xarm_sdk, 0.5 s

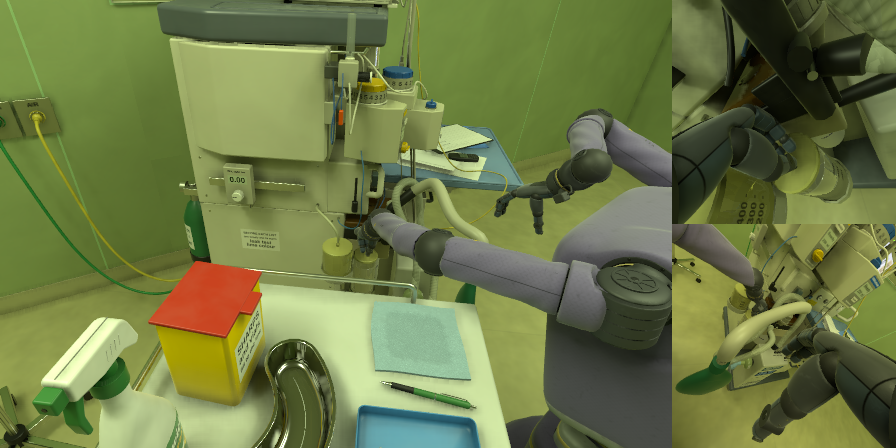R 413 32 942, 0 0 -100, 100 0 0, 83, tips 17 -11 104, 26 92 107, 7 92 107. L 770 181 696, 1 0 -100, -95 31 -1, 3, tips 17 -32 106, 26 -50 106, 7 -50 106. Camera 63 897 1459, 64 -53 -55, -62 -78 3
right.set_servo_cartesian([412.9, 32.0, 941.5, -179.8, 0.0, 90.1])
right.set_gripper_position(850)
right.move_thumb(16.7, -10.8, 104.2)
right.move_index(26.3, 91.8, 106.6)
right.move_middle(7.2, 91.8, 106.6)
left.set_servo_cartesian([770.4, 180.6, 696.2, -179.4, 0.1, -107.8])
left.set_gripper_position(29)
left.move_thumb(16.8, -31.9, 105.6)
left.move_index(26.3, -50.3, 106.3)
left.move_middle(7.2, -50.3, 106.3)

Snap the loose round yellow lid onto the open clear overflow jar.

right.set_servo_cartesian([412.4, 32.0, 941.8, -179.8, 0.1, 90.1])
left.set_servo_cartesian([771.5, 181.8, 666.1, -179.4, 0.0, -107.8])
left.set_gripper_position(0)
left.move_thumb(15.9, -35.2, 104.6)
left.move_index(26.3, -48.1, 105.5)
left.move_middle(7.2, -48.7, 106.4)
